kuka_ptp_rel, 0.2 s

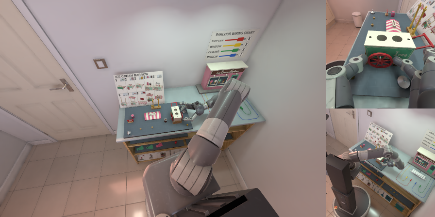R joints 58 70 9 79 6 99 -93, 487 -238 67, 18 89 -43, 98 -20 0, 61, tips 0 -44 176, 30 105 172, 0 41 178, -30 111 168. Torso joints 869. Base. Head -21 52. Camera 10 129 882, 58 -23 -78, -36 -93 0

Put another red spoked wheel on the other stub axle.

PTP_REL {A1 0.04, A2 0.18, A3 0.00, A4 -0.45, A5 -0.23, A6 0.32, A7 0.00}
GRIP(66.7)
SET_thumb({thumb_x 0.0, thumb_y -1.4, thumb_z 0.0})
SET_middle({middle_x 0.0, middle_y 1.7, middle_z 0.0})
